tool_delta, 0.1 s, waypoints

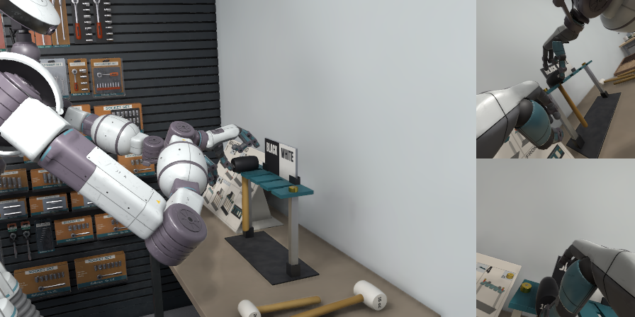R 2 362 1680, 51 74 43, 77 -62 15, 66, tips 22 -1 153, 21 115 154, 9 54 93. L -133 489 1788, 54 82 -19, -78 57 26, 20, tips 22 -38 153, 30 -78 155, 6 -78 155. Base. Camera 693, -1 22 98, 100 4 0

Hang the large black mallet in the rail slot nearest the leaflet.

R499506506500500500486t499502500i500501500m500500500 L500500501499500500499t500500500i500499500m500501499 B500500500
